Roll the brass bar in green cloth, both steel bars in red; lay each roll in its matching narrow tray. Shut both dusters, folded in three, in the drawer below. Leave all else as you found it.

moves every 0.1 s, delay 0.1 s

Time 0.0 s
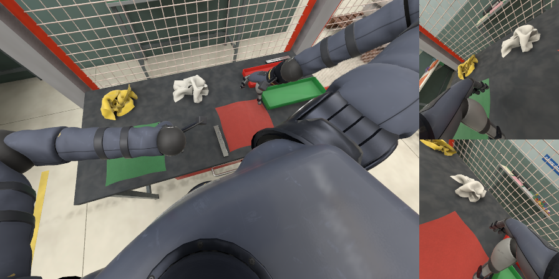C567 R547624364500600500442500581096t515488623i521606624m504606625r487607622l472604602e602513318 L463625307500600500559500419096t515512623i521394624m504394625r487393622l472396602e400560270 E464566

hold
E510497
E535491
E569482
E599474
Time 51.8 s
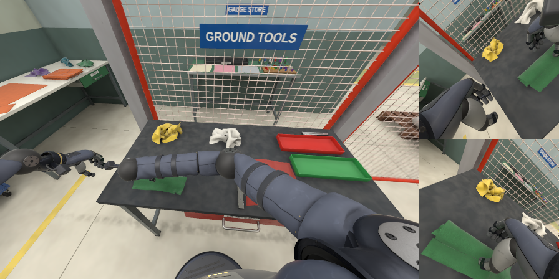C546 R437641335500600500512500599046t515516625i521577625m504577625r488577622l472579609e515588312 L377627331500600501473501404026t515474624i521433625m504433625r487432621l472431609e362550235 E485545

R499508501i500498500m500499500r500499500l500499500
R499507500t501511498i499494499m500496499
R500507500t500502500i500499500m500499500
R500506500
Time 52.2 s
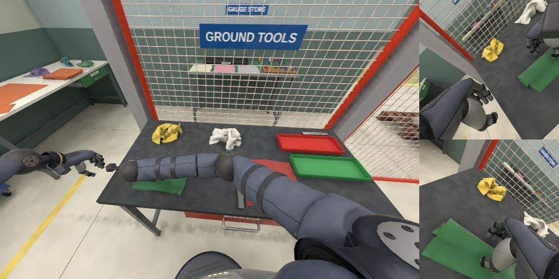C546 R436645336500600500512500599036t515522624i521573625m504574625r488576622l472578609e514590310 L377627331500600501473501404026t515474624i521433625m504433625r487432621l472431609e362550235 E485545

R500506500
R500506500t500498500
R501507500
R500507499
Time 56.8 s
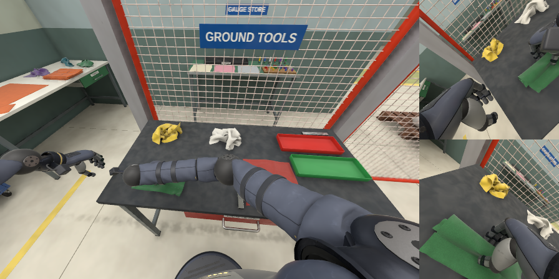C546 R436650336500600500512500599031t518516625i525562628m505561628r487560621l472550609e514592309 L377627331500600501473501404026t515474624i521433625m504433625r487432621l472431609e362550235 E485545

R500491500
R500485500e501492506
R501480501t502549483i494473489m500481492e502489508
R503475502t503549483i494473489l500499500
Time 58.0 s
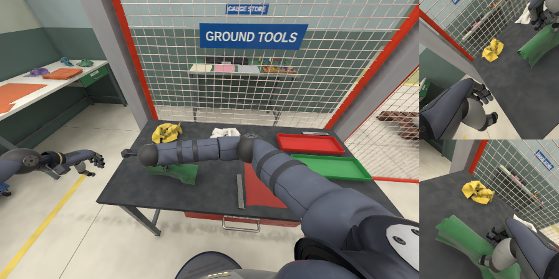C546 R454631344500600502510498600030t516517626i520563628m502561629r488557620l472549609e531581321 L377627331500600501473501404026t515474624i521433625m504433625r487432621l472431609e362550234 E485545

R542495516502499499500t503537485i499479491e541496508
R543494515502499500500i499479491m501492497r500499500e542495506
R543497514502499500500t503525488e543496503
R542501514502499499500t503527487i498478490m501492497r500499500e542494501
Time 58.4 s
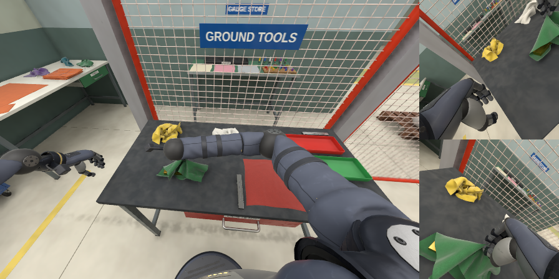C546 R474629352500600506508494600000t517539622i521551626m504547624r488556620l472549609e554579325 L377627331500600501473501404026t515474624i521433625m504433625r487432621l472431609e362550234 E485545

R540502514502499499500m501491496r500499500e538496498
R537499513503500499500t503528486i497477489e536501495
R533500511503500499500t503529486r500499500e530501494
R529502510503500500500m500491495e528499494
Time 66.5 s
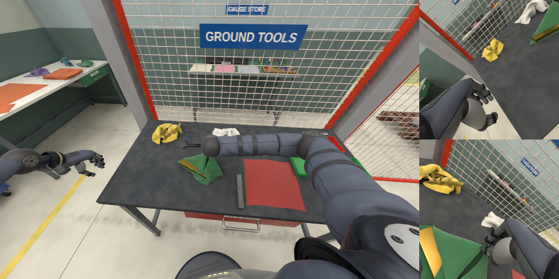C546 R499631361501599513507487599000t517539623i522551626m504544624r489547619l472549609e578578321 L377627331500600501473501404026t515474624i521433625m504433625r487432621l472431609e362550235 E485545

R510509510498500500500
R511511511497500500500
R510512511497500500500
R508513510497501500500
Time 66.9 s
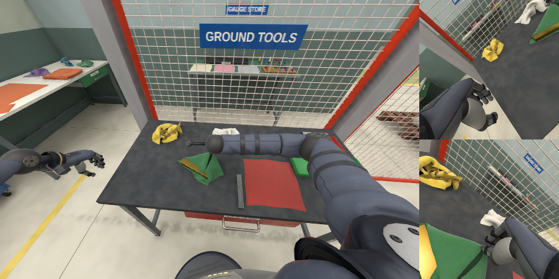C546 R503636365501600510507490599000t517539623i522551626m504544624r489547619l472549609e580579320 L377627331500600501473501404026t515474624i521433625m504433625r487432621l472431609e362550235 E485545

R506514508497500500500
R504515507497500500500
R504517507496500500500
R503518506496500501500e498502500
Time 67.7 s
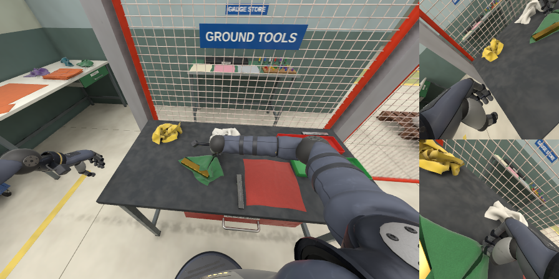C546 R506649370501600500507500600000t517540623i522551626m504544624r489547619l472549609e579582319 L377627331500600501473501404026t515474624i521433625m504433625r487432621l472431609e362550235 E485545

hold
Rt502529486m501493496r500501501
Rt501520491i497487494m500501498r499506502l499505501
Rt499500499i499505500m500510499r499511502l498514501
Rt498486502i499516500m499527504r498524503l500520500
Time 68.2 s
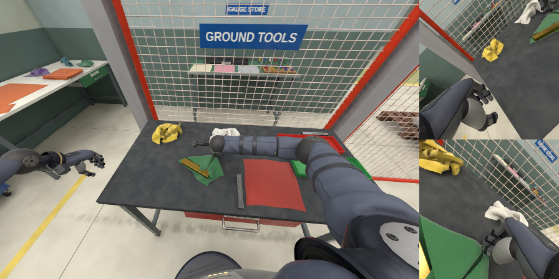C546 R506649370500600500507500600000t517540623i521553626m504544623r488550621l472551610e579582319 L377627331500600501473501404026t515474624i521433625m504433625r487432621l472431609e362550235 E485545

Rt498482502i501516500m500519502r500517501
Rt499483502i500516499m501514501r500511500
Rt500493500i500506499m501506499r500503499l501505499
Rt500499500m500504500
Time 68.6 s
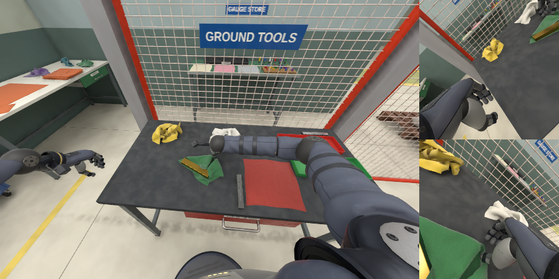C546 R506649370501600500507500600030t515523624i521570625m504567625r487569622l472569609e579582319 L377627331500600501473501404026t515474624i521433625m504433625r487432621l472431609e362550235 E485545

Ri500499500r500501500
Rl500501500
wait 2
R500498500 L507500503499501500500t500509500i500491500m500491500r500491500l500491500
R500496499 L515500506499502500500t500515500i500485500m500485500r500488500l501487500
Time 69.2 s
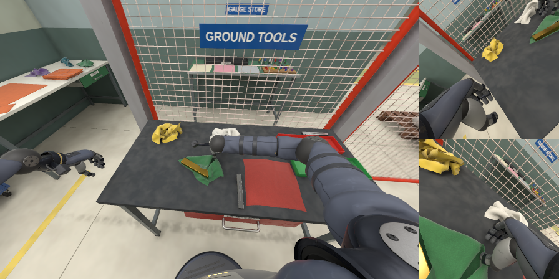C546 R506648370501600500507500600030t515524624i521569625m504569625r487570622l472572609e579582319 L378627331500600501473501404026t515474624i521433625m504433625r487432621l472430609e362550235 E485545

R501493500 L523500508500503500500r500488500
R502491500 L528500509500503500500r500492500l501494500
R502490499 L530499510500503500500l500496500
R502491499 L532499510500503500500e506495519
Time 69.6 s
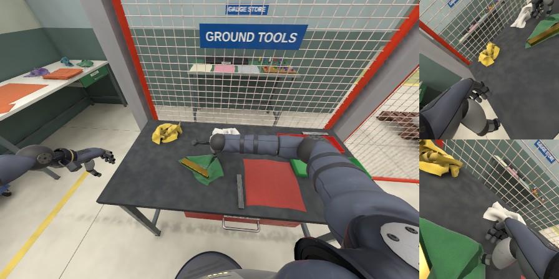C546 R506646370500600500507500600030t515524624i521569625m504569625r487570622l472572609e580581319 L387627334500600500469500405054t515488624i521418625m504418625r487419622l473418609e364550240 E485545

R502491499 L533500510501503500500e507492520
R504490499 L534500510501503500500e507495519
R506489497500499500500 L537500509500503500500e508498520
R509488494500497500500 L540500509500503500500e510497523
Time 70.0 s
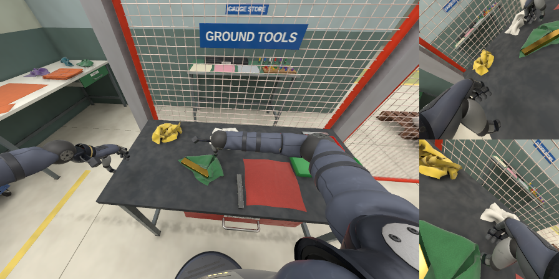C546 R508641369500600500507500600030t515524624i521569625m504569625r487570622l472572609e583578319 L403627340500600500464500407056t515489624i521418625m504418625r487418622l473415609e367547251 E485545

R514487490500497500500 L543501510500504500500e512497525
R519486486500497500500 L546501511500504500500e515499528
R523487483499497500500 L547502510500503500500e516500527
R524487481499497500500 L547502510500503500500e519501529
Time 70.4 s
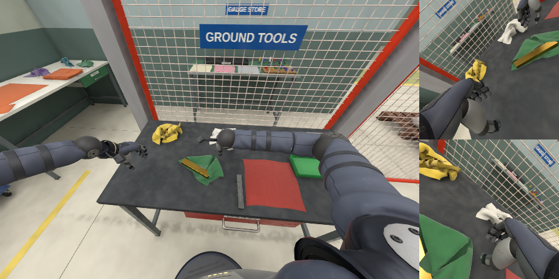C546 R513636365500600501503499600030t515524624i521569625m504569625r487570622l472572609e590576317 L420628344500600500459500409056t515489624i521418625m504418625r487418622l473415609e372547260 E485545

R524488479500497500500 L546503509500504500500e520503528
R524490479500497500500 L544504508500504500500e521505527
R522493479500497500500 L542504507501503500500e520505523
R519496478500496500500e523490483 L539504507501503499500
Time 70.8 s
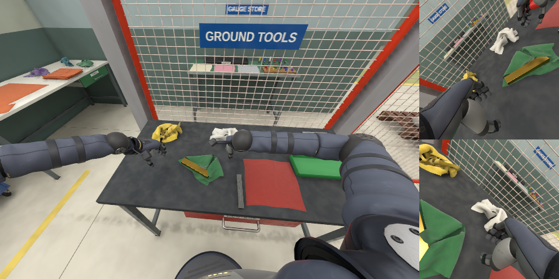C546 R525630355500600501498499600030t515524624i521569625m504569625r487570622l472572609e605571308 L443629348500600500454500411056t515489624i521418625m504418625r487418622l473415609e383548275 E485545

R517497477499496500500e522490482 L536506506500503500500
R516496476499496500500e520491481 L534506507
R516499473499496500500 L532511505500502500500
R515499473500495500500 L530509505
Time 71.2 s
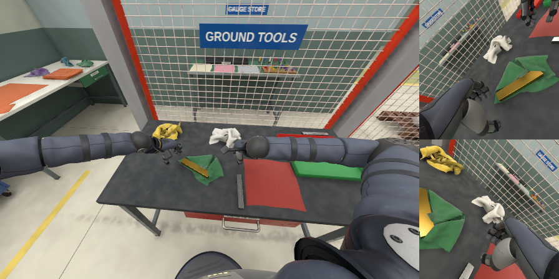C546 R532629346500600500492500600030t515524624i521569625m504569625r487570622l472572609e612567302 L457632351500600500451500413056t515489624i521418625m504418625r487418622l473415609e390550282 E485545

R512499477500496500500 L525508504500502500500
R509500482500498500500 L518506503
R504500490 L508504501
hold
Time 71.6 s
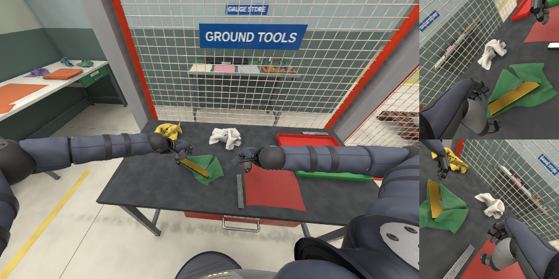C546 R538628336500600501487499599030t515524624i521569625m504569625r487570622l472572609e619565294 L468635353500600500449499414056t515489624i521418625m504418625r487418622l473415609e398554288 E485545

L499500500501500499500
hold
hold
R501500500 L508504499500501500500t500494500i500504500m500504500r500504500l500504500
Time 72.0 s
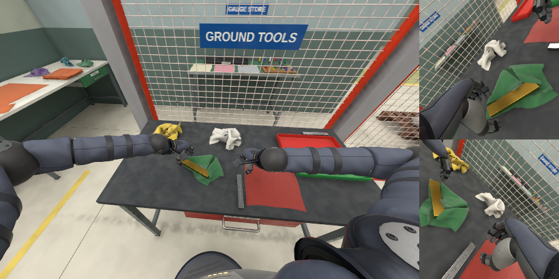C546 R538628335500600501487499599030t515524624i521569625m504569625r487570622l472572609e620565293 L469636353500600500449501414056t515489624i521418625m504418625r487418622l473415609e398555287 E485545

L516509498i500505500m500505500r500505500
L520513497500501500500t500494500i500505500m500505500r500505500l500504500
L520514497500501500500t500496500i500505500m500505500r500505500l500504500
L513513498500501500500t500493500m500502500l500504500
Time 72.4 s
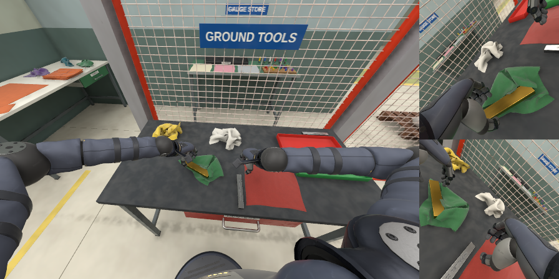C546 R538628335500600501487499599030t515524624i521569625m504569625r487570622l472572609e620565293 L475639352500600500447500415046t515484624i521422625m504422625r487422622l473419609e402558289 E485545

L507512499t500499500m500502500l500502500
L502511499t500492499i500505499m500503499l500501500
L500509499t500501500i500501500m500501500
L500508500i500499500
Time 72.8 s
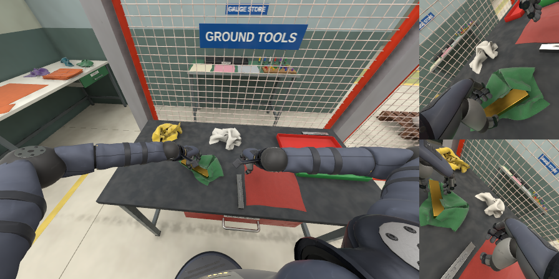C546 R538628335500600501487499599030t515524624i521569625m504569625r487570622l472572609e620565293 L479645352500600500447500415036t515478624i521428625m504426625r487425622l473422609e405563291 E485545

L500508500
L500508500
L500507500t500501500
L500506500
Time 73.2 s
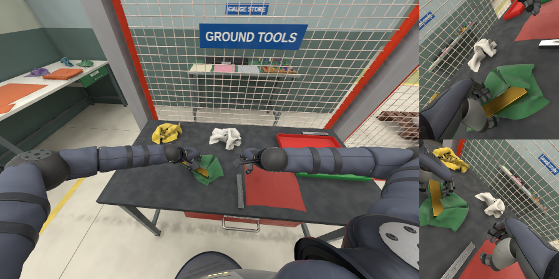C546 R538628335500600501487499599030t515524624i521569625m504569625r487570622l472572609e619565293 L479649352500600500447500415039t515480624i521426625m504426625r487425622l473423609e406566291 E485545

L500504500e502499501
L500502500
L500500500
hold
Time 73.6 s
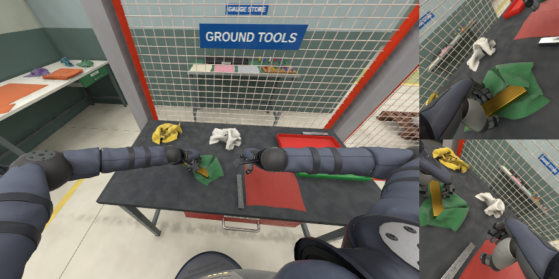C546 R538628335500600501487499599030t515524624i521569625m504569625r487570622l472572609e620565293 L479651352500600500447501415040t515480624i521425625m504426625r487425622l473423609e406566291 E485545

hold
Lt500496500i500504500m500504500r500504500l500503500
Lm500505500r500505500l500504500
Lt500496500i500504500r500505500l500504500
Lt500496500i500504500m500505500r500505500l500504500
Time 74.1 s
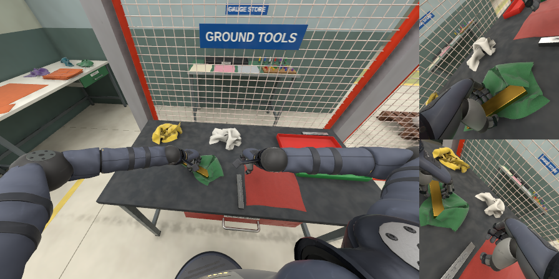C546 R538629335500600501487499599030t515524624i521569625m504569625r487570622l472572609e620565293 L479651352500600500447500415034t515478624i521428625m504429625r487428622l473425609e406566291 E485545

Li500504500m499500500r500501500l500505500
Lt500501500i500504500m500499500
Li500502500r500499500l500505500
Lt501487497i500506498m500505499r500502499l500505500
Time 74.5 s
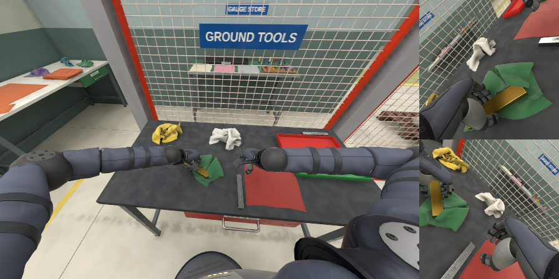C546 R538629335500600501487499599030t515524624i521569625m504569625r487570622l472572609e619565293 L479651352500600500447500415031t515476624i521432625m504430625r487431622l472430609e406566291 E485545

Lt502474492i500513496m500509497r500504499
Lt504465486i499518494m500511496r500505499l500502500
Lt504466487
hold
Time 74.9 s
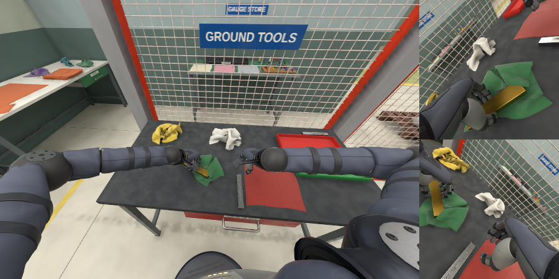C546 R538629335500600501487499599030t515524624i521569625m504569625r487570622l472572609e620565293 L479651352500600500447500415026t515473623i521432625m504432625r487432621l472435609e406566291 E485545

Lm501510497r501504499
Lt504467487i500519494m501511497l500501500
Lt504466487i500520494l500502500
hold
L499497500
L498495500
L496493500
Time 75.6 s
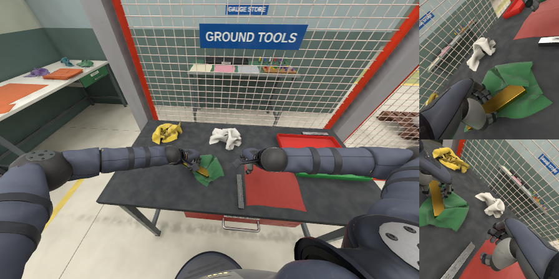C546 R538629335500600501487499599030t515524624i521569625m504569625r487570622l472572609e620565293 L478650351500600500447500415026t516473624i521432625m504432626r488432621l472437609e406565291 E485545

L495491500
L495490500
L495488500500499500500
L493489501
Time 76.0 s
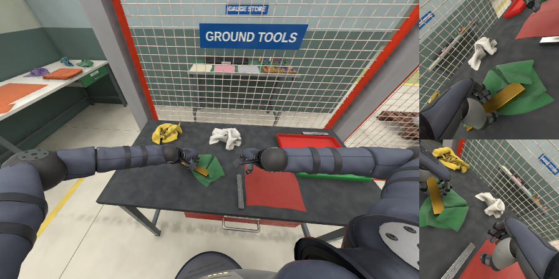C546 R538629335500600500487500599030t515524624i521569625m504569625r487570622l472572609e620565293 L477649351500600500447500415026t517472624i521431626m504432626r488432621l472437609e404564290 E485545

L493491501500499500500
L494494500
L495495500t501467486m500512496
hold
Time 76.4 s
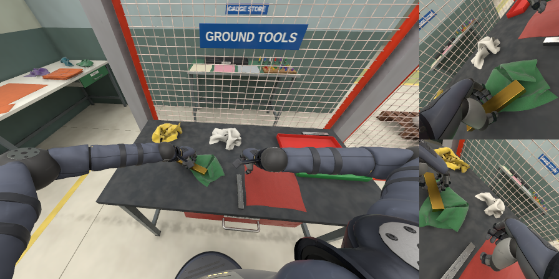C546 R538629335500600501487499599030t515524624i521569625m504569625r487570622l472572609e620565293 L473646352500600500448500415026t517472624i521431626m504432626r488432621l472437609e402562289 E485545

hold
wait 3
L500496499
hold
hold
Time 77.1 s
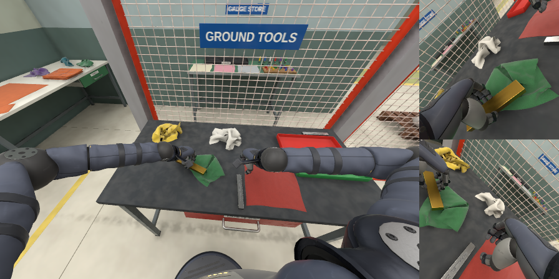C546 R538629335500600500487500599030t515524624i521569625m504569625r487570622l472572609e620565293 L473646352500600500448500415026t516473624i521431626m504432626r488432621l472437609e402562289 E485545

hold
L488495498500498500500
L475494498500496500500
L465493498501495500500t500467486e479494487
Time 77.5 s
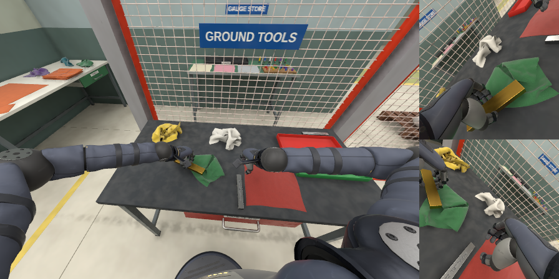C546 R538629335500600500487500599030t515524624i521569625m504569625r487570622l472572609e619565293 L469645351500600500450500414026t516473624i521431626m504432626r488432621l472437609e400561288 E485545

L461493497500496499500e476491484
L458494497500495499500e477492483
L458495496500495500500e478493482
L458496496500495500500e480492483
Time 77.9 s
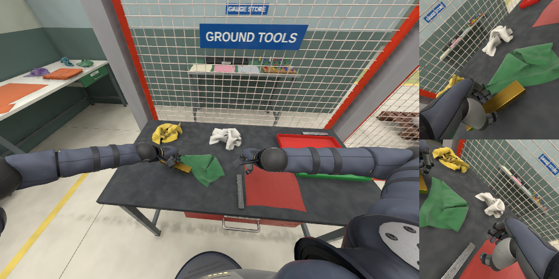C546 R538629335500600501487499599030t515524624i521569625m504569625r487570622l472572609e620565293 L450644351500600500457500410026t516473624i521432626m504432626r488432621l472437609e388559279 E485545

L457497495500495500500e480494481
L455497495500495500500e480494479
L453499495500494500500e482494480
L453502494500494500500e484495481
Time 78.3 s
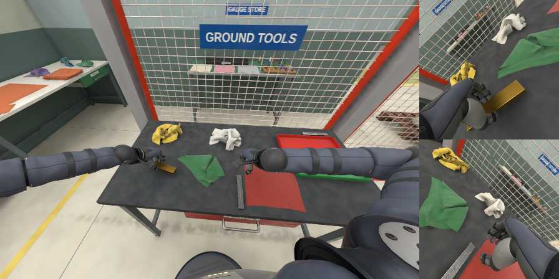C546 R538629335500600500487500599030t515524624i521569625m504569625r487570622l472572609e620565293 L429644349500600500465500406026t516473624i521432626m504432626r488432621l472437609e379556270 E485545

L456501494500494500500e486496482
R500499500500499500500 L463500495500494500500e489497485
L470502496500495500500e493498490
R501499499500500500500 L478503498500496501500
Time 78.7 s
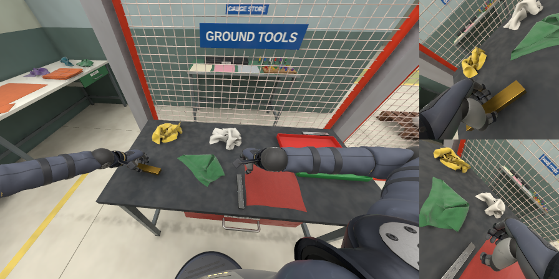C546 R538628335500600500486500599030t515524624i521569625m504569625r487570622l472572609e620564293 L412646347501600500473500404026t516473624i521432626m504432626r488432621l472437609e374555263 E485545

L484505499
L492506499500499500500
L497505499
L501504499
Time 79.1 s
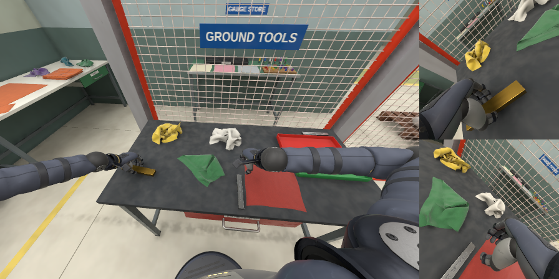C546 R538629335500600500486500599030t515524624i521569625m504569625r487570622l472572609e620564293 L407649346500600500475500403026t515473624i521432626m503432626r488432621l472437609e374556262 E485545

L501501500
hold
hold
L500501499t500474491i500516496m501509497r500503500
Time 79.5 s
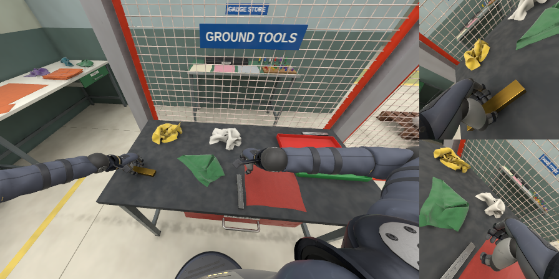C546 R538629335500600500486500599030t515524624i521569625m504569625r487570622l472572609e620565293 L407651347500600500475500403026t515473624i521432626m503432626r488432621l472437609e374557263 E485545

Lt500491498i500505499m500503499r500501500
Lt500501500i500499500m500499500r500499500l500499500
Lt500502500i500498500m500498500r500498500l500497500
Lt500503500i500497500m500496500r500496500l500496500
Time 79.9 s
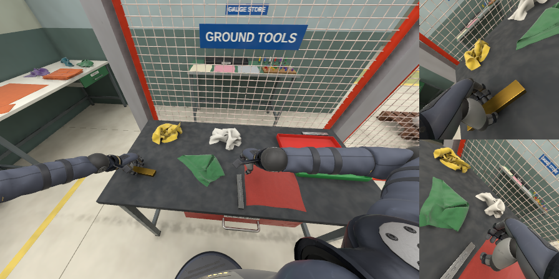C546 R538629335500600500486500599030t515524624i521569625m504569625r487570622l472572609e620565293 L407651347500600501475501403030t516475624i521430626m504431626r488431622l472436609e374558263 E485545

Lt500503500i500496500m500496500r500495500l500495500
Lt500507500i500494500m500494500r500494500l500489500
R500500500 Lt500505500i500496500m500497500r500497500l500490500
Li500499500
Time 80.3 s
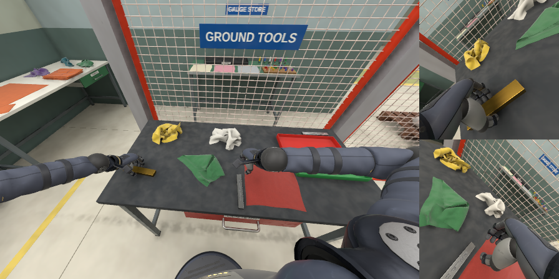C546 R538629335500600500486500599030t515524624i521569625m504569625r487570622l472572609e620565293 L407651347500600500475500403041t515481624i521424626m504425626r488425622l472426610e374558263 E485545

Lm500501499
hold
Lt500499500
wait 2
R495501500500501500500 L501493500
R490503499500502500500 L501486500500501500500
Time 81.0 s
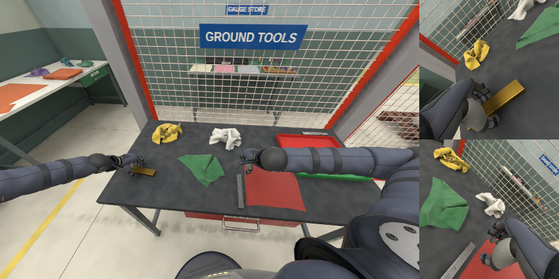C546 R538629335500600500486500599030t515524624i521569625m504569625r487570622l472572609e619565294 L407651346500600500475500403040t515481624i521425626m504426625r488425622l472423609e374557263 E485545

R485505498500502500500 L501482500500502500500
R482506498500502500500 L502482499500503500500
R479507498 L507485501500506500500e498498497
R476507498500501500500e478513520 L515489503500509500500e501500502
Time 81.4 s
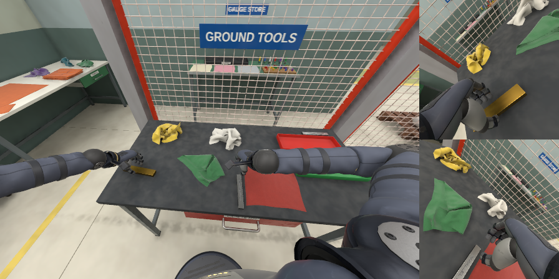C546 R532631335500600500489500599030t515524624i521569625m504569625r487570622l472572609e614569299 L408644346500600500473500404040t515480624i521425626m504426625r488425622l472423609e373554262 E485545

R473508497e475513521 L526492504500511500500e506498510
R471508497500501500500e472514521 L535492507500512500500e511498516
R471509496 L541494509499512500500e514500520
R473508497 L543495510500512500500e516502521
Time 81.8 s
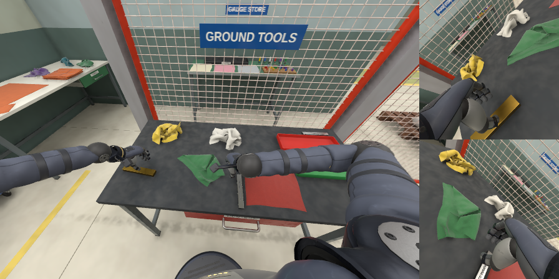C546 R518634333500600500491500600030t515524624i521569625m504569625r487570622l472572609e600577310 L421639349500600500456500410040t515480624i521425626m504426625r488425622l472423609e377553268 E485545

R476508497500501500500 L539497509500511500500e517503521
R478507497 L533498508500511500500e515505517
R480506497 L529500508500510499500e515507516
R483506497500501500500 L527501507500509499500
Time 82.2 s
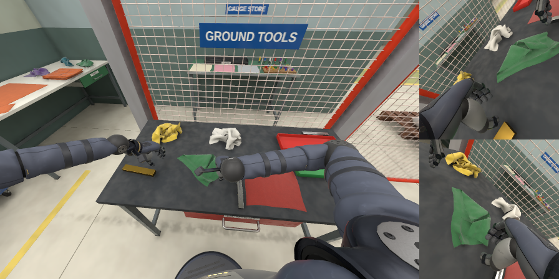C546 R509637332500600500492500600030t515524624i521569625m504569625r487570622l472572609e592581314 L436638353500600500442500418040t515480624i521425626m504426625r488425622l472423609e382554274 E485545

R485506498 L525501507500509500500
R486505498 L523502507500508500500
R490503499 L518502506501507500500
R494502499 L513502504501505500500
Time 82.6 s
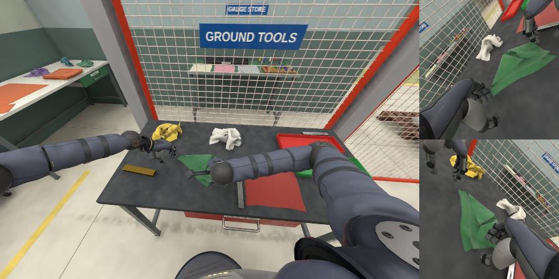C546 R502640331500600500493500600030t515524624i521569625m504569625r487570622l472572609e584585316 L447639356500600500432500427040t515480624i521425626m504426625r488425622l472423609e389558280 E485545

R496501499 L507501502500503500500
hold
hold
hold
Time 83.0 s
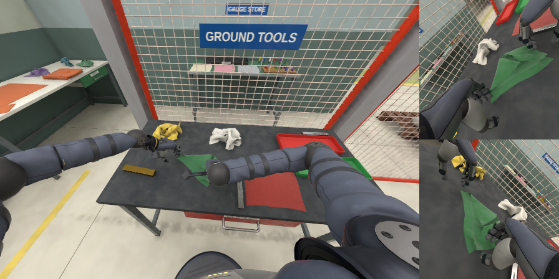C546 R500641331500600500493500600030t515524624i521569625m504569625r487570622l472572609e582586316 L451639357500600500428500431040t515480624i521425626m504426625r488425622l472423609e391560282 E485545

hold
hold
L499500500
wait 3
R498500500500496500500t500501500m500499500r500496500l500496500 L502502502t500495500i500507499m500505500r500505500l500504500
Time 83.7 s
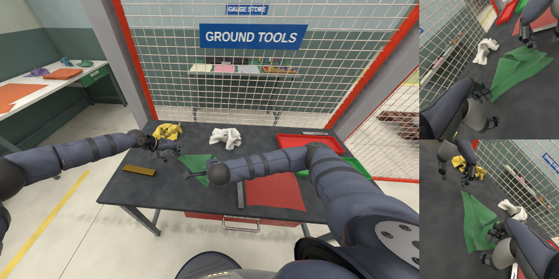C546 R500641331500600500492500600030t515524624i521569625m504569625r487570622l472572609e582585316 L451639357500600500428500431040t515480624i521425626m504426625r488425622l472423609e391560282 E485545

R496501500500491500500t501510498i500495499m500497499 L505503504
R495502501500487500500t500503500i500497500m500496500 L507504506500501500500i500506500r500505500l500505500
R494502501500484500500t501508498i500496499m500497499 L508505507500502500500t499496500i500504500m500505500r500505500l500505500
R494503500500483500500t501517495i500491498m500495499 L508506506500502500500t499496500i500503500r500504500l500505500
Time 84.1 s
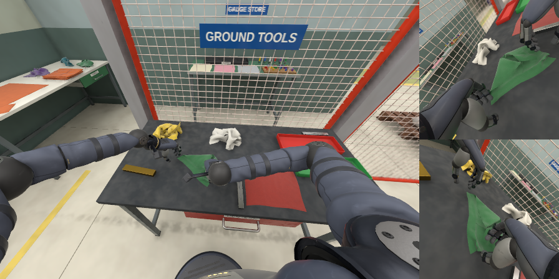C546 R498641331500600500480500598021t515530623i521566625m504567625r487566622l472568609e584584316 L452641359500600500427500431030t516476624i521432625m504430625r488430622l472427609e393562283 E485545

R494504500500483500500t500501500i500499500m500499500e507492500 L508506506t500498500m501500500
R494505500500483500500t500506498i500496499m500497499e507491501 L506506506500501500500t501488497i500507498m500502499
R494505500500483501500t499488504i500505502m500502501 L507506505500502500500t500496499i500502500m500501500
R495505500500484501500t499492502i500503501 L506507505t501489497i500505499m500504499
